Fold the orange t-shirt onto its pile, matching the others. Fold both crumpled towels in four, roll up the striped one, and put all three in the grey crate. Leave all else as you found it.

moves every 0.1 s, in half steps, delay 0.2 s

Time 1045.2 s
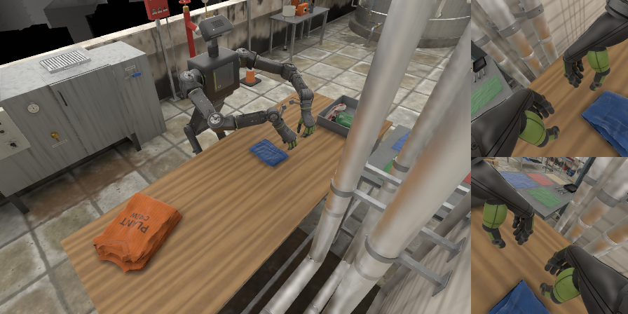C543 R567738536502597524585511449024t515527624i521566625m504567625r487567621l472570609e470699536 L590738556477597502459489591025t515473624i521434625m504433625r487433622l472431609e580688653

hold
hold
hold
hold
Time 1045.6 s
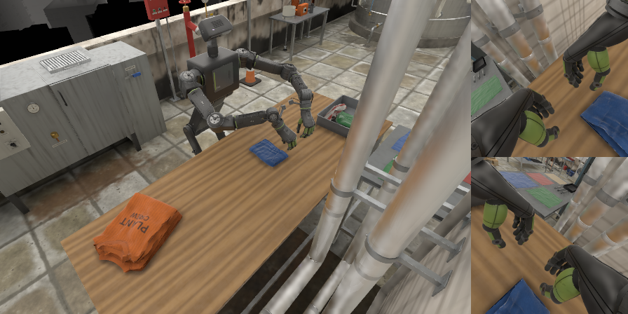C543 R568738536501597524585511449024t515527624i521566625m504567625r487567621l472570609e469699535 L590738556476597501459489591025t515473624i521434625m504433625r487433622l472431609e579688653

hold
hold
hold
R483512494499504501500t500497500i500503500m500503500r500503500l501502500
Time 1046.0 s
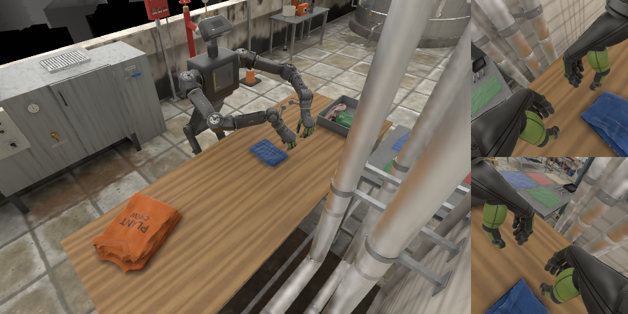C543 R567738536502597524585511449024t515527624i521566625m504567625r487567621l472570609e469699535 L589738556476597501459489591025t515473624i521434625m504433625r487433622l472431609e579688652

R466528486497506506500t500495500i500505500m500505500r500505500l501504500
R460538483497508506500l500504500
R465538484496508504500t500495500i500504500m500504500r500505500l500505500
R467538487496508504500i500503500r500503500l500503500
